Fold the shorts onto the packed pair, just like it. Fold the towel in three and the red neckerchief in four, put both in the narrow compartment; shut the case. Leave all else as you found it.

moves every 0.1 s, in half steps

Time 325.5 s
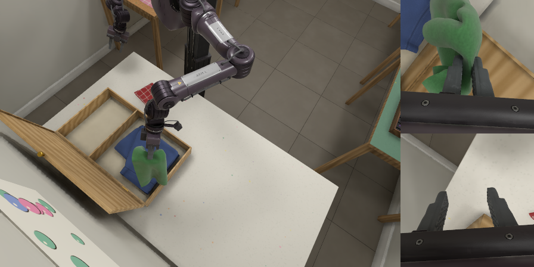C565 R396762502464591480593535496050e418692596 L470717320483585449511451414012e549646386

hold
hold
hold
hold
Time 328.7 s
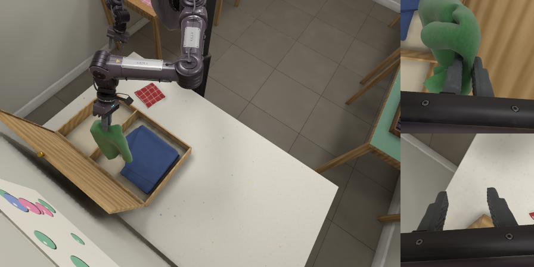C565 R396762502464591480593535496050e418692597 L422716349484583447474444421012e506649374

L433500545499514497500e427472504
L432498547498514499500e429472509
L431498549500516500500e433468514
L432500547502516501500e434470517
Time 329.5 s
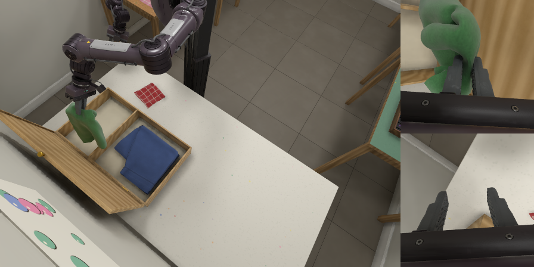C565 R396762502465591480593535496050e418692597 L393717367475584452460445427012e479640380

L447502534503512499500
L451506532503512499500
L458522526503512499500
L464536523503510499500
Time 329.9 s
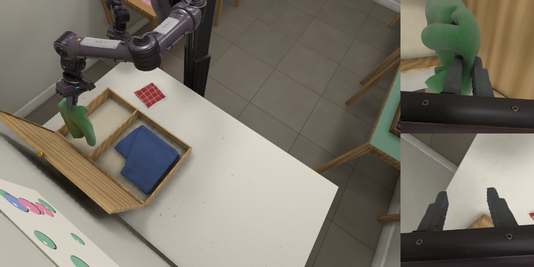C565 R396762502465591480593535496050e418692597 L380721374471585456453448429012e470642384

L471548517503508499500
L478552514504506497500
L487540509
L495522506500504500500
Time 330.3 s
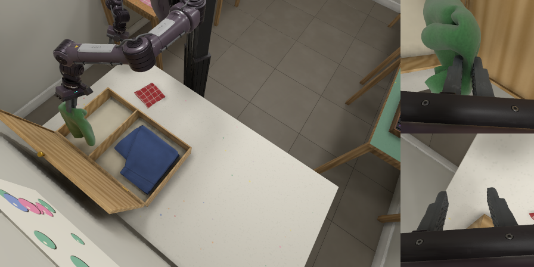C565 R396762502465591480593535496050e418692597 L375731377471586459450450429012e465647388

L500508504
hold
hold
hold
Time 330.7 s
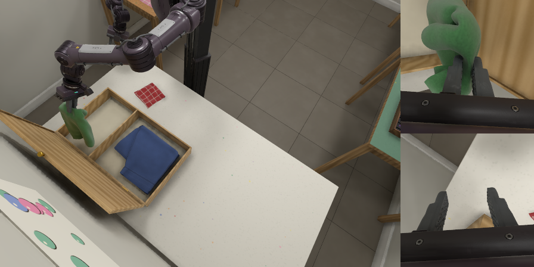C565 R396762502465591480593535496050e418692597 L375732377471586459450449430012e464648388

hold
hold
L504500500
L505500498
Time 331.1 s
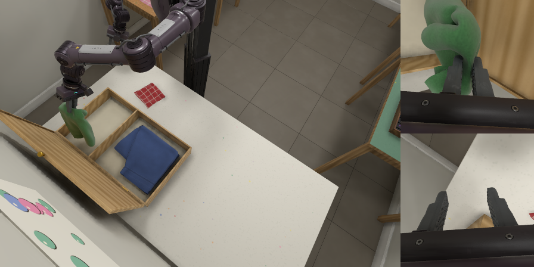C565 R396762502465591480593535496050e418692597 L375732377471586459450449430012e464648388

hold
hold
hold
hold
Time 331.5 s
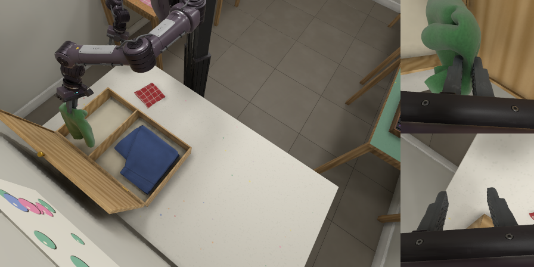C565 R396762502465591480593535496050e418692597 L375732376471586459450449430012e465648388

hold
hold
hold
hold
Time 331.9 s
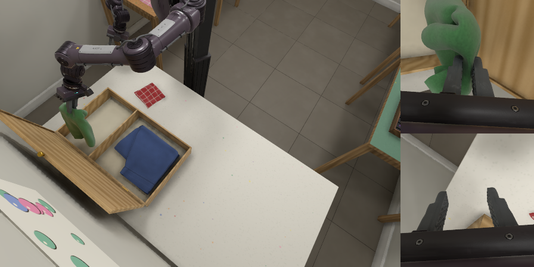C565 R396762502465591480593535496050e418692597 L375732376471586459450449430012e465648388

hold
hold
hold
hold
hold
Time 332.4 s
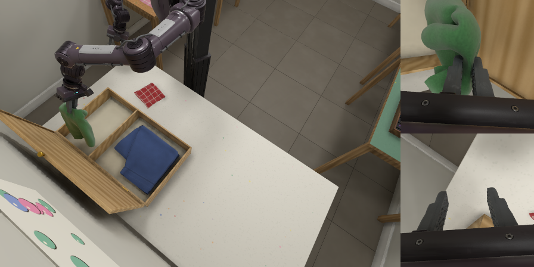C565 R396762502465591480593535496050e418692597 L375732376471586459450449430012e465648388

hold
L502498501
L497500501
L493502501501502498500
L486508502
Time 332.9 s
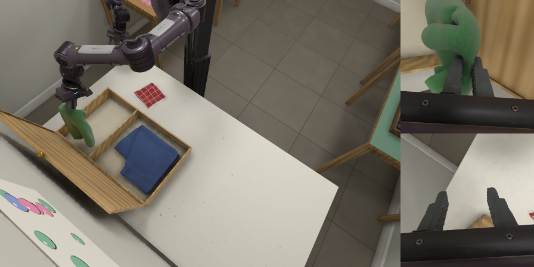C565 R396762502464591480593535496050e418692597 L374732376471587459449450430012e464648388

L477514502
L473520496
L471520490
L472524484
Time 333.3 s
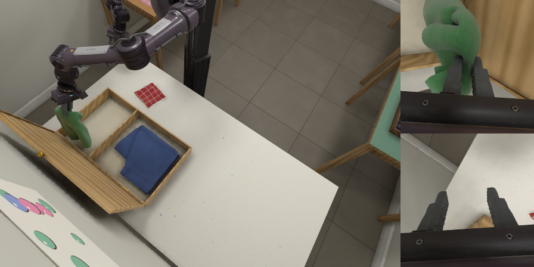C565 R396762502465591480593535496050e418692597 L368737375471587460449450430012e458652393

L475524479
L477524478
L482524482497500501500
L495522496496500503500
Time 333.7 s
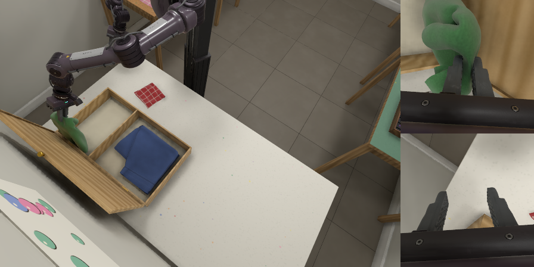C565 R396762502465591480593535496050e418692597 L362742371471587459449450430012e452656399

L509520509496502503500
L520518519
L530520526497502501500
L532520534
